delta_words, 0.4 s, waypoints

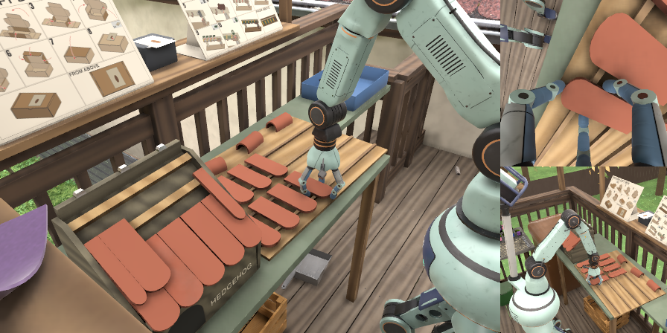R 177 700 884, -1 100 0, -75 0 66, 66, tips 0 -40 147, 36 21 147, -35 20 147. Base. Camera 728, -3 57 82, 100 4 0

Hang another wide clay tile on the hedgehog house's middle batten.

R up 15 tipaway 0 close 19t500516495i479488493m522488493 B500500500
